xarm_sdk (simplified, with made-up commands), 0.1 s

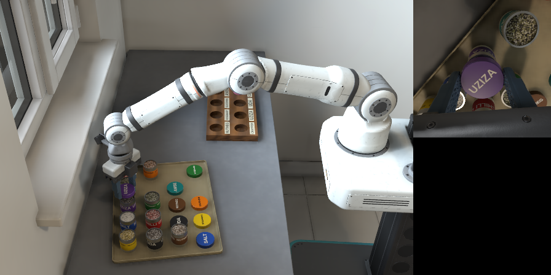R 764 175 96, 0 -1 -100, -52 -85 1, 52. Base. Camera 449 1318 1196, 5 -79 -62, -100 -7 0
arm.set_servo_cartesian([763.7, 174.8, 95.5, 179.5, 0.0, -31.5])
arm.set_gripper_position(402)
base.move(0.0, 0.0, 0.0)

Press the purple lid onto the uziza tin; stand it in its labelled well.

arm.set_servo_cartesian([763.8, 174.8, 94.2, 179.6, -0.1, -31.5])
arm.set_gripper_position(325)
base.move(0.1, 0.0, 0.0)
